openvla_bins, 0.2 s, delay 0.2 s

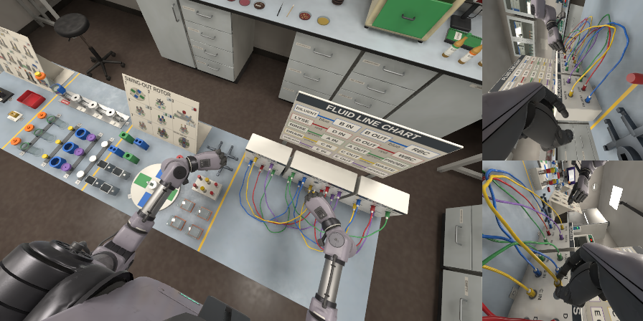R 314 153 789, 32 -39 86, -78 -63 1, 0, tips 12 37 124, 21 58 125, 5 45 62, -12 43 55, -28 40 51. L -93 -14 821, 31 -37 88, -95 -13 28, 11, tips 15 -28 125, 22 -65 125, 5 -44 74, -11 -40 66, -27 -38 59. Base. Camera 927, 0 -36 -93

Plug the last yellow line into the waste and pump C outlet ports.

130 124 133 128 128 128 0 128 120 131 129 136 132 128 128 128 128 128 128 128 128 128 128 128 128 128 128 128 29 128 128 128 128 128 128 128 128 128 128 128 128 128 128 128 128 128 128
